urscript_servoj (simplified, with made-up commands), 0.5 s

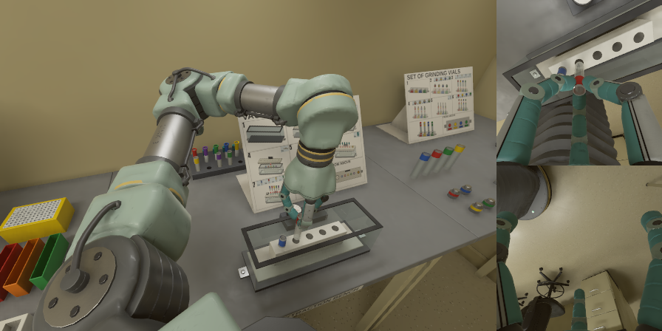R joints 163 66 -128 102 -123 153 -130, 332 -430 334, 0 0 -100, 14 -99 0, 142, tips 0 -84 145, 73 42 146, -72 42 146. L joints 107 56 -89 131 -112 117 22, 357 241 150, 0 1 -100, 97 -25 0, 10, tips 0 13 146, 11 -7 146, -11 -6 146. Torso joints 311. Base. Head 51 36. Camera 79 68 511, 50 63 -59, 78 -62 0
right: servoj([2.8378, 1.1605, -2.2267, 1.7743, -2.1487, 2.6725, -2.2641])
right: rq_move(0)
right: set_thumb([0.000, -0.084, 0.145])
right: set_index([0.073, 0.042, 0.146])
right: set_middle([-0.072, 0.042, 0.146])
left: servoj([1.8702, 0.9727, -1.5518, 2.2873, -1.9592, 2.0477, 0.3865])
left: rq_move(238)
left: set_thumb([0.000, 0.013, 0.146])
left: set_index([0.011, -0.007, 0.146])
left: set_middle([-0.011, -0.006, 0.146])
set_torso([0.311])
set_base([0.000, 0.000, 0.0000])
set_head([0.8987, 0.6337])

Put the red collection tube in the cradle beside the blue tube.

right: set_index([0.073, 0.042, 0.145])
right: set_middle([-0.072, 0.041, 0.146])
left: servoj([1.8146, 0.9778, -1.5701, 2.3156, -2.0026, 2.0074, 0.4227])
left: rq_move(255)
left: set_thumb([0.000, 0.001, 0.139])
left: set_index([-0.006, 0.003, 0.135])
left: set_middle([0.005, 0.004, 0.135])
set_base([0.000, 0.000, -0.0002])
